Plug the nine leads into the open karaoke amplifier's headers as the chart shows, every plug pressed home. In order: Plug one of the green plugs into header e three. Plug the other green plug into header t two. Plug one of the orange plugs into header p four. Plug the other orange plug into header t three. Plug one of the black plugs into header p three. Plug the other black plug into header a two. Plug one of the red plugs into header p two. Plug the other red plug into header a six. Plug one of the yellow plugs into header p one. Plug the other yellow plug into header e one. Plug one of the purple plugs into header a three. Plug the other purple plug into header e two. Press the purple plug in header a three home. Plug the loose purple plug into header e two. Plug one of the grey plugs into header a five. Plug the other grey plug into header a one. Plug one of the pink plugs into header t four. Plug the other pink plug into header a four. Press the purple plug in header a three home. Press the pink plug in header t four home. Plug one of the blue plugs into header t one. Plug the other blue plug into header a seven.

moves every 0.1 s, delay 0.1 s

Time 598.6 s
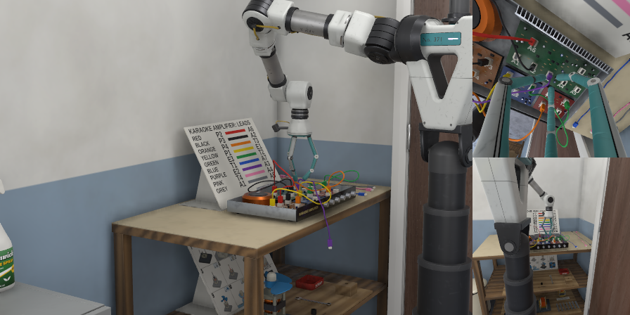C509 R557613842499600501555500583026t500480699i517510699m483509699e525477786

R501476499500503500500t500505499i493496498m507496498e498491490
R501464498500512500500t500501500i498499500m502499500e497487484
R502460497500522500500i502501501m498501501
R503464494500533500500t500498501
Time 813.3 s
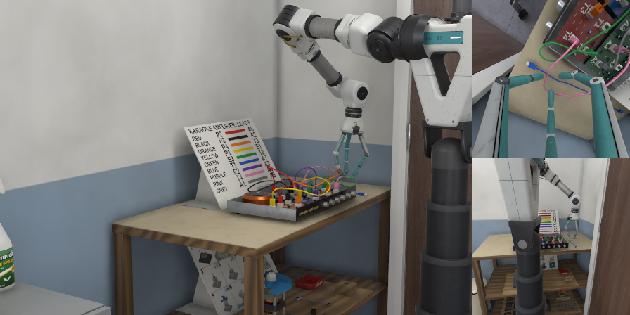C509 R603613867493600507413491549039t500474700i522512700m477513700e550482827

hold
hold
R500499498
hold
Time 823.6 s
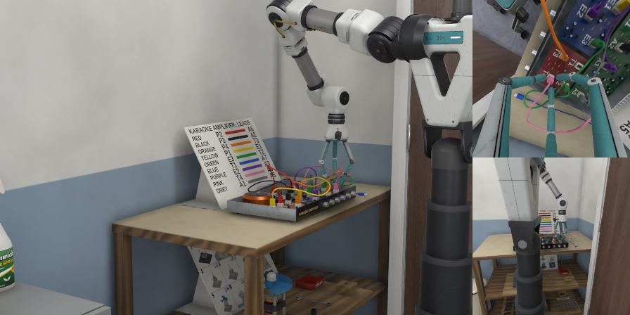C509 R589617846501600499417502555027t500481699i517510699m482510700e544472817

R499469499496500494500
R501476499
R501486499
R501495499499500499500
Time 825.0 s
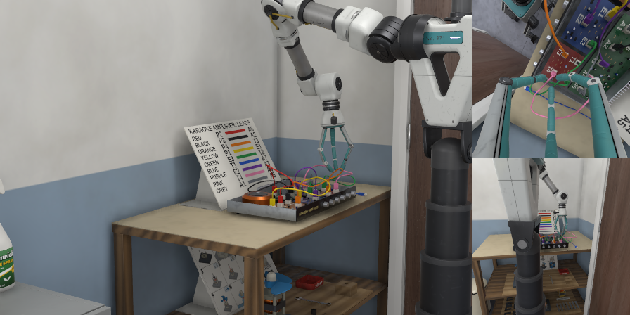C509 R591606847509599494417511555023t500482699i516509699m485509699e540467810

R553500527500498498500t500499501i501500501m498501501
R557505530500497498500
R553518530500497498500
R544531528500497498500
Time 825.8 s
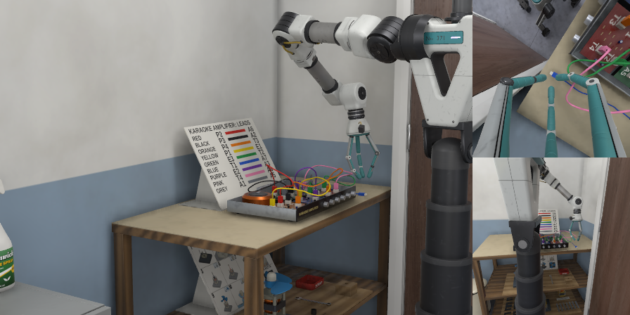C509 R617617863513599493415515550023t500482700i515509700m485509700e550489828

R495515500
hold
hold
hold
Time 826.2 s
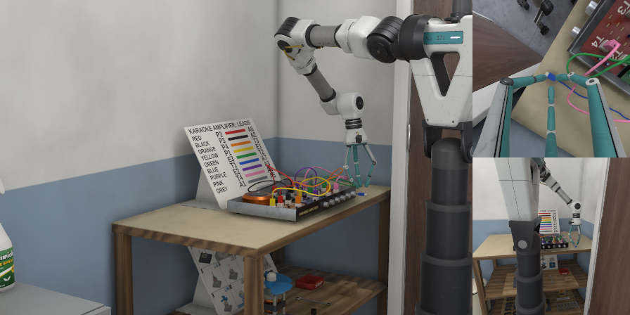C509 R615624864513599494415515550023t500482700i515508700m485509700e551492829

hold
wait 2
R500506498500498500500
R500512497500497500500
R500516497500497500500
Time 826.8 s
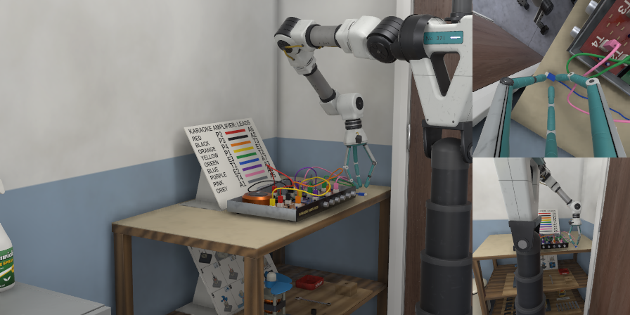C509 R615624864513599494415515550023t500482700i515508700m485509700e551492829

R500515498500498500500
R500511499
R501508499
R501504499
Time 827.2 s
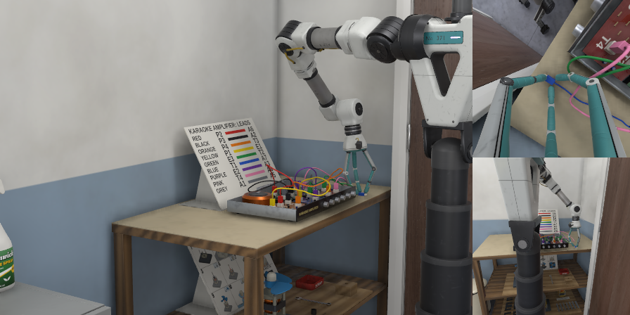C509 R615630864514599494413515548023t500482700i515508700m485509700e553495831

hold
Rt500502499
Ri497499500m503499500
Rt500501500i495498500m504497500
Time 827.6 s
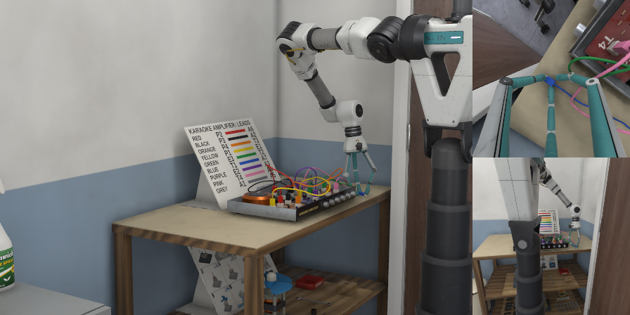C509 R615631864514599494413515548024t500481700i515508700m485509700e553496831

Rm504497500
Rt500505499i494497498m505497498
Rt500507498i495497498m506497498
hold
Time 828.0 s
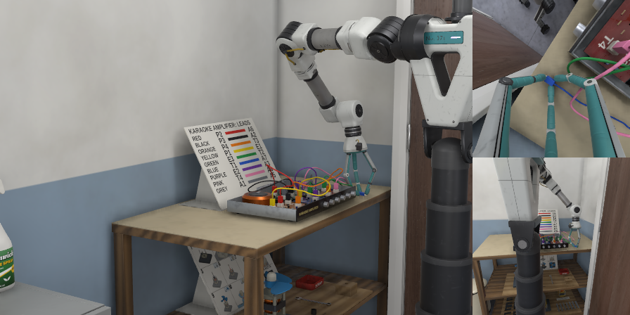C509 R615631864514599494413515548019t500480700i512507700m487507700e553496831

hold
R500497499t500508498i494497497m507496497
R499494499t500511497i490494496m511494496
R500490499t500511497i489494496m512494495
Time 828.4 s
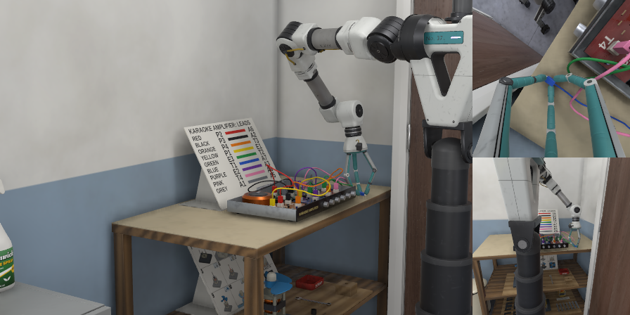C509 R615631864514599494413515548016t500483699i511506699m488506699e553496831

R500487499
R501485499t500505499i488496496m512495496
R501484498
R501488498i488496496
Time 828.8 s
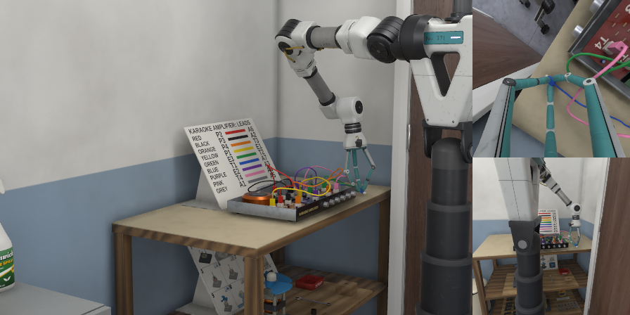C509 R615627864514599494413515548009t500491697i511503698m488504699e552494830

Rt500504499m513495496
hold
hold
Ri487496496
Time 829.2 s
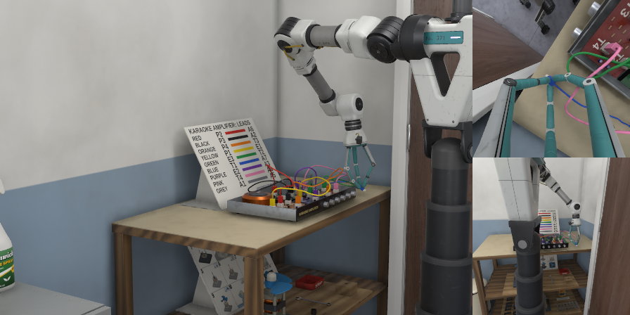C509 R615625864514599494413515548008t500492697i511503699m489504699e551492829

hold
Rm514495495
hold
R502498500
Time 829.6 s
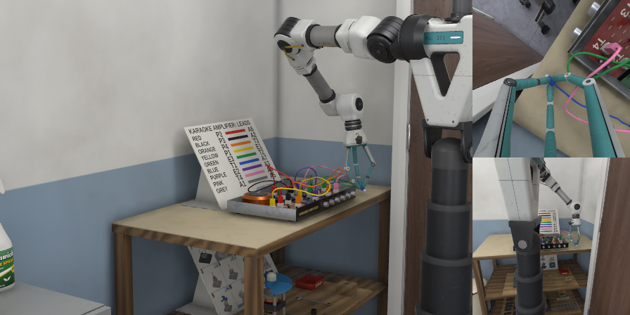C509 R615625864514599494413515548008t500492697i511503699m489503699e551492829

R507496508t500504499
R513493518
R521491531
R528489542
R531484550
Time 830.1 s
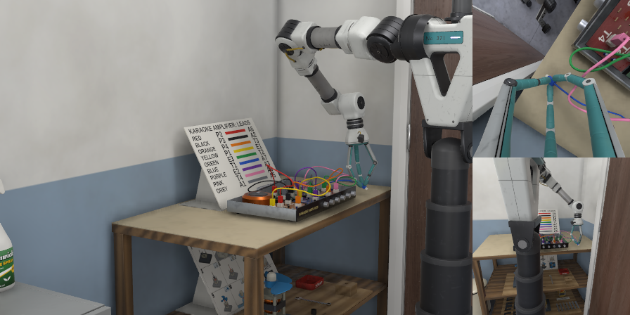C509 R618623868514599494413515548008t500493697i511503699m489503699e553495831

R532477554
R527463549
R521450540
R514437528501502500500
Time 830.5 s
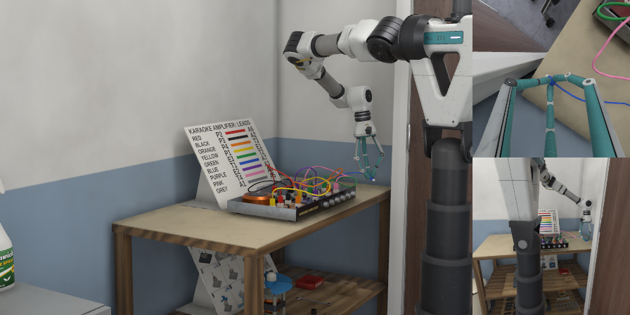C509 R628617885514599493413515548008t500493697i511503699m489503699e560503836

R507431518501506500500
R501429510502512500500i487495495
R495432505503518500500
R488445503504526500500
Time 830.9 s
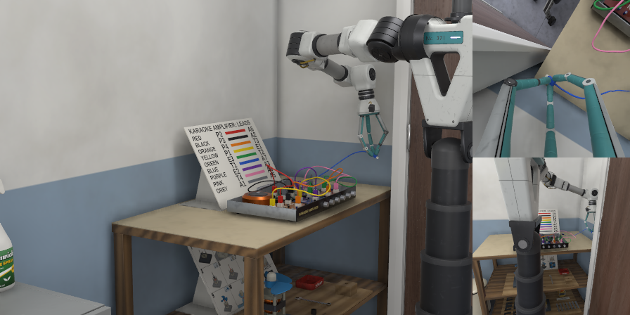C509 R632597893514599494416515552008t500493697i511503699m489503699e560501836

R481462502505532500500
R476479502506536500500
R473492502506538501500
R472500502506538501500
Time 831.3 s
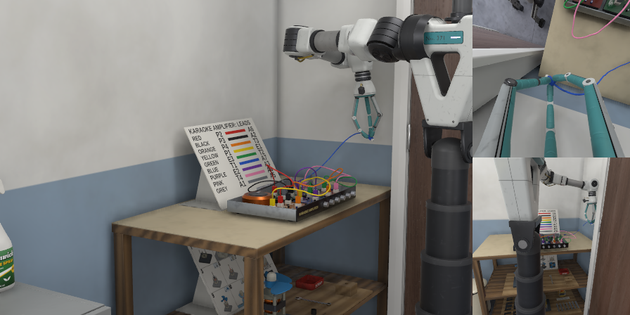C509 R627582895512599495437512577008t500493697i511503699m489503699e557497834

R472505502505539502500
R471507502505538502500
R471508502505539502500
R470509501505539502500
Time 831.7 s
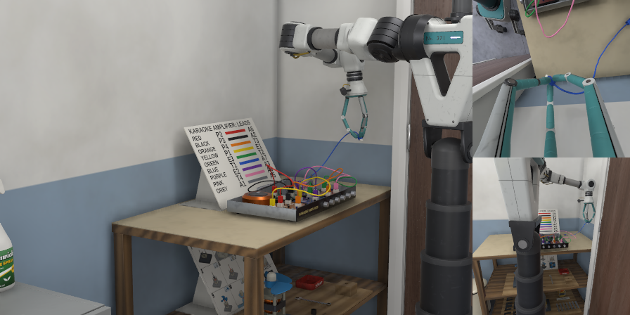C509 R617583896509600496475506597008t500493697i511503699m489503699e554494831

R469509500505539502500i486496495
R469509499505538503500
R468510498504538503500
R469510498504539504500
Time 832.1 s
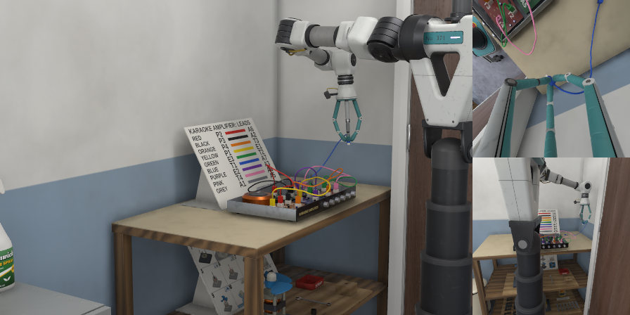C509 R607587897506600499518500598008t500493697i511503699m489503699e551491828

R468511497504539504500e494490493
R468511496503539504500
R468511495503538504500
R468511494503538505500
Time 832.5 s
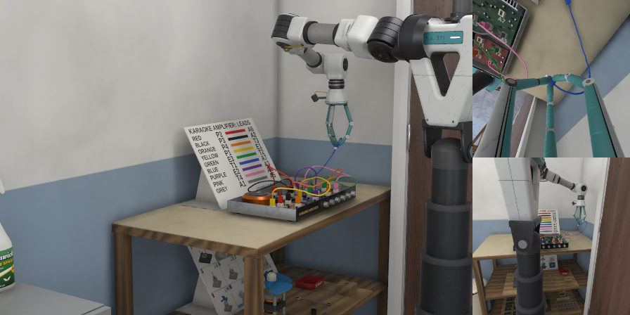C509 R596591897502600501558498581008t500493697i511503699m489503699e548488826

R468511493503539505500
R467511491502539506500
R467510490501538507500
R468510488501538508500
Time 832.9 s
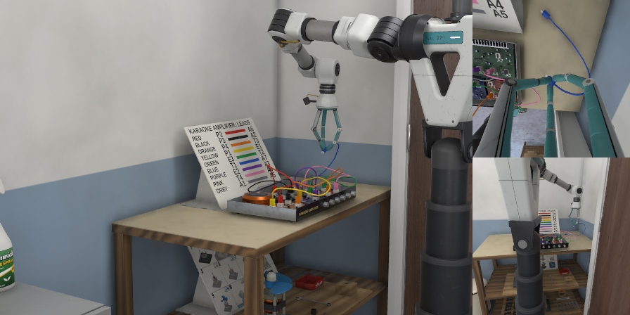C509 R585595896497600504587500549008t500493697i511503699m489503699e545485822

R468510485501538508500
R468509482501538509500
R468509478500537510500
R469509475500536513500
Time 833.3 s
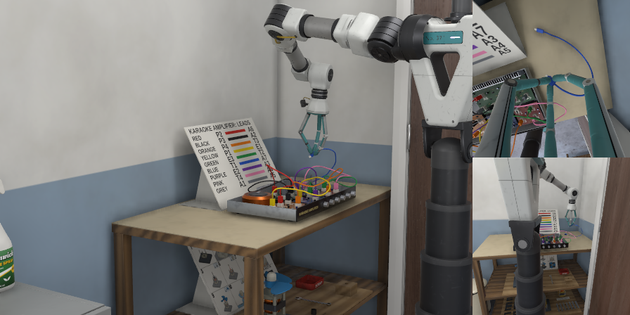C509 R574599892491599508599508508008t500493697i511503699m489503699e542481818

R470510470501535516500e497483490
R472511465502532520500
R473512459504528525500
R477514453506522529500
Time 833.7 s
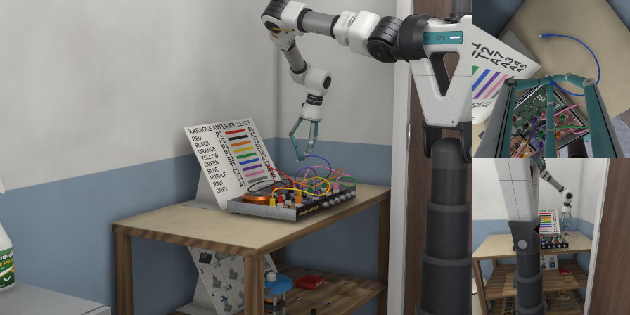C509 R562602884479597515592525470008t500493697i511503699m489503699e540475814

R480517452509516531500
R485522458510510526500
R488526467509505520500
R492527479
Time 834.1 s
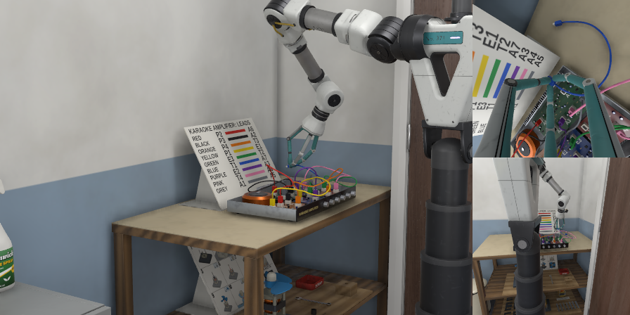C509 R553607870455584530571554455008t500493697i511503699m489503699e543474816

R496524488503500506500
R499515495
R501507498
hold
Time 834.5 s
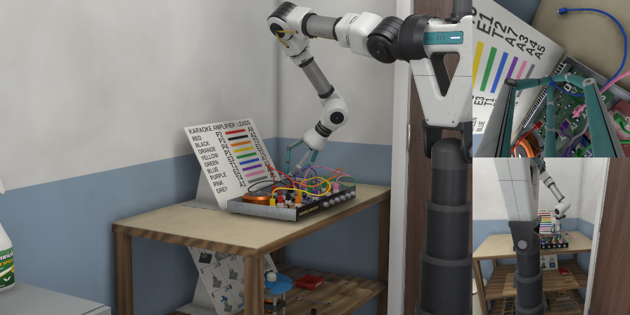C509 R550615866448578535565563457008t500493697i511503699m489503699e546481822

hold
hold
hold
hold
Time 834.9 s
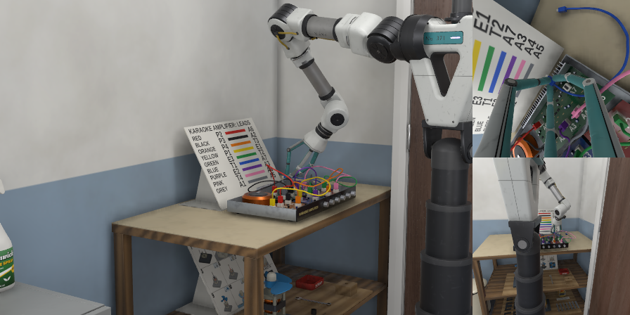C509 R550616866447578535565563457008t500493697i511503699m489503699e546482823

hold
hold
hold
hold
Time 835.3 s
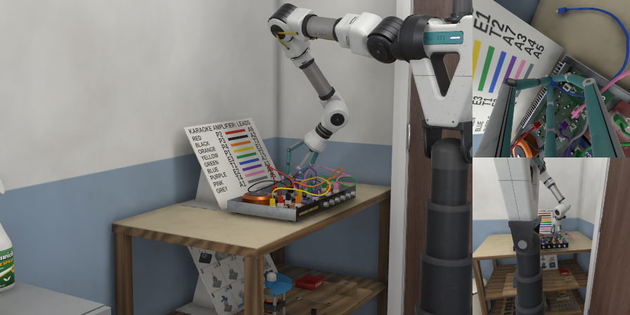C509 R550616866447578535565563457008t500493697i511503699m489503699e546482823

hold
hold
hold
hold
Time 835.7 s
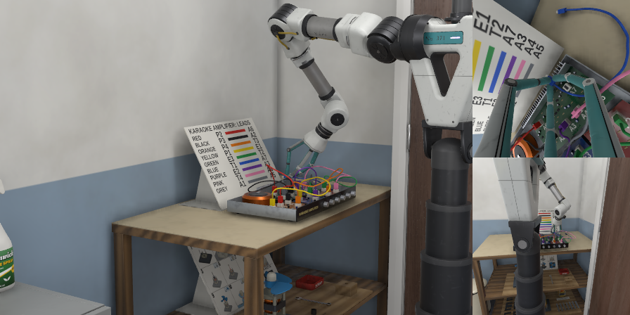C509 R550616866447578535565563457008t500493697i511503699m489503699e546482823

hold
hold
hold
hold
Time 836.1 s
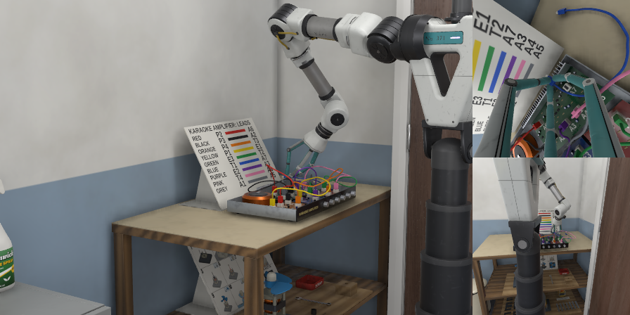C509 R550616866447578535565563457008t500493697i511503699m489503699e546482823

hold
hold
hold
hold
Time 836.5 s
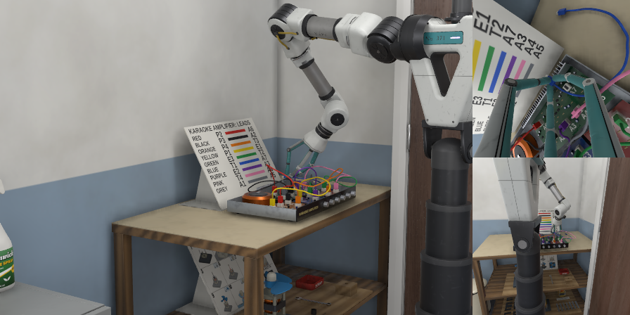C509 R550616866447578535565563457008t500493697i511503699m489503699e546482823

hold
hold
hold
hold
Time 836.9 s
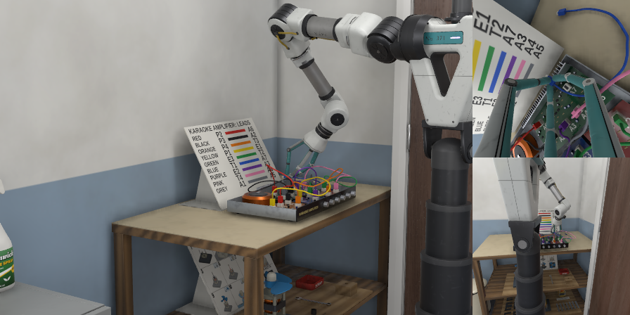C509 R550616866447578535565563457008t500493697i511503699m489503699e546482823

hold
hold
hold
hold
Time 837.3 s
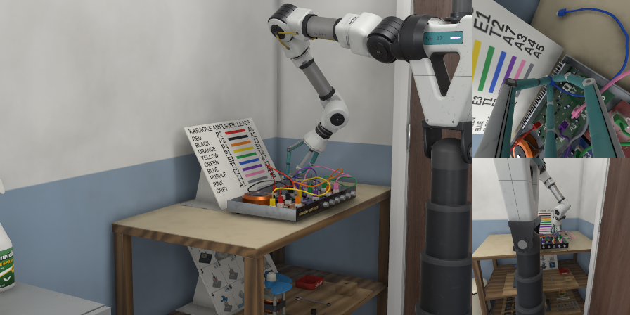C509 R550616866447578535565563457008t500493697i511503699m489503699e546482823

hold
hold
hold
hold
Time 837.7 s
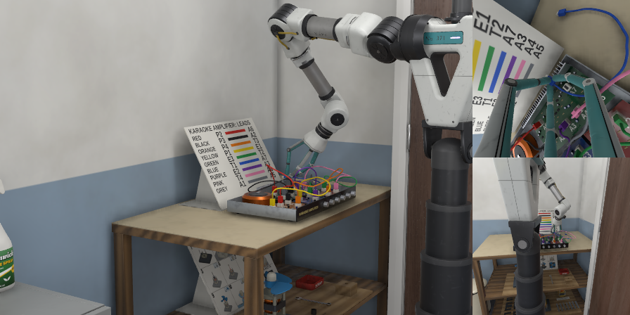C509 R550616866447578535565563457008t500493697i511503699m489503699e546482823

Ri486497495
hold
hold
hold
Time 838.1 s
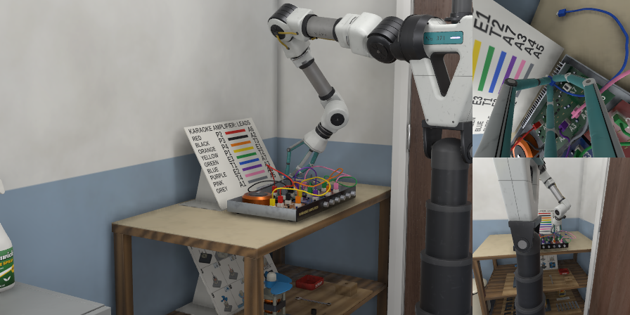C509 R550616866447578535565563457008t500493697i511503699m489503699e546482823

hold
hold
hold
hold
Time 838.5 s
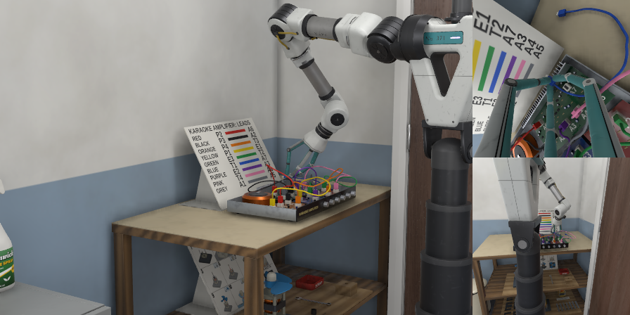C509 R550616866447578535565563457008t500493697i511503699m489503699e546482823

hold
Ri486496495
hold
hold
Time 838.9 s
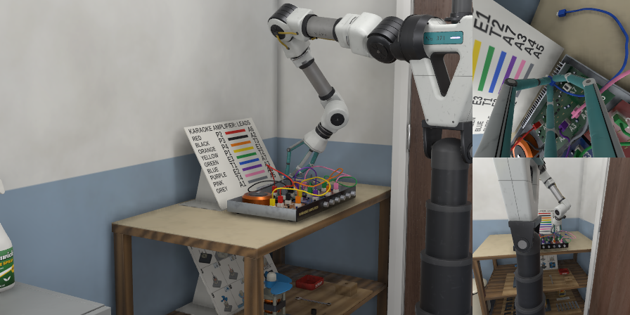C509 R550616866447578535565563457008t500493697i511503699m489503699e546482823

hold
hold
hold
hold
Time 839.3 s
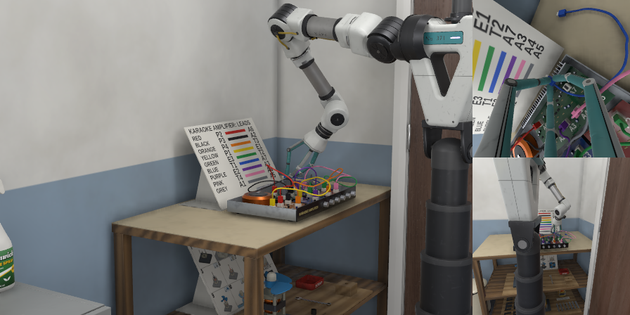C509 R550616866447578535565563457008t500493697i511503699m489503699e546482823

hold
hold
hold
R502502499501501501500t500502500i488497496m513496496
R504504498502501502500t500501500i490498497m511497497
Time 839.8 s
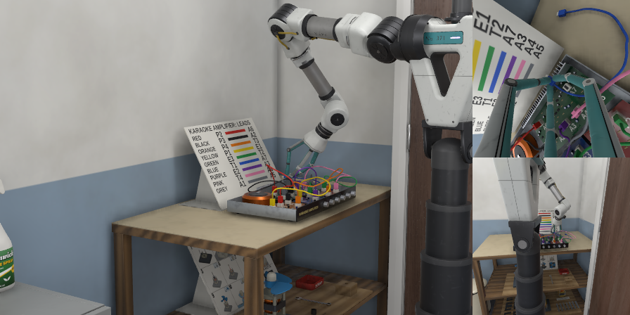C509 R550616866447578535565563457008t500493697i511503699m489503699e546482823

R504505498503501504500t500499500i491498497m510498497
R504505498504500506500i492499498m509499497
R503505498505500509500t500500501i492498498m508498498
R503505498506500510500t500500501i493499498m508499498
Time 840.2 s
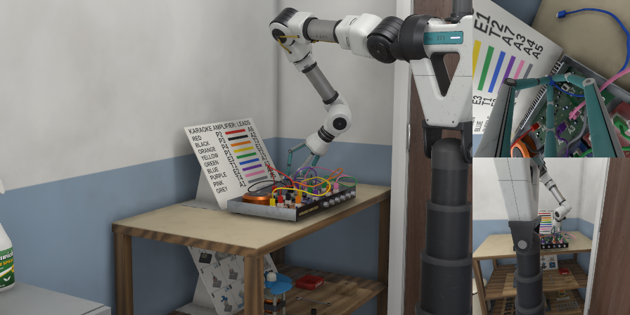C509 R551617865444574538562567459009t500491697i511503699m489503699e547485824

R503506498507500511500
R502508499508500512500m507500498
R502509499508500512500t500499500i495502499m505501499
R502509499508500512500t500497501i499504500m501504500
